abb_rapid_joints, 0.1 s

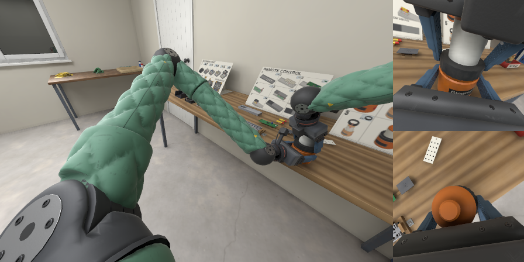R joints 129 11 -127 107 -83 69 118, 751 36 82, 38 -25 -89, -54 -84 1, 83. L joints -66 142 47 129 -16 -53 -56, 750 36 42, 84 -52 -16, -53 -85 0, 83. Torso joints 445. Base. Camera 127 63 425, 62 57 -54, 67 -74 0
T_ROB_R: MoveAbsJ [129.3,11.4,-126.7,106.5,-83.2,68.6,117.9], vmax, fine, tool0;
T_ROB_R: g_MoveTo 82.6;
T_ROB_L: MoveAbsJ [-65.6,141.9,46.9,128.5,-15.8,-53.0,-55.5], vmax, fine, tool0;
T_ROB_L: g_MoveTo 83.2;
Set_torso [445.0];
Set_base [0.0,0.0,0.0];

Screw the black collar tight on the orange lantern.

T_ROB_R: MoveAbsJ [128.8,6.9,-128.2,100.4,-73.3,76.1,136.2], vmax, fine, tool0;
T_ROB_R: g_MoveTo 72.7;
T_ROB_L: MoveAbsJ [-65.6,142.1,46.8,128.4,-15.5,-53.1,-55.6], vmax, fine, tool0;
T_ROB_L: g_MoveTo 73.4;
Set_torso [446.8];
Set_base [0.0,0.1,0.0];
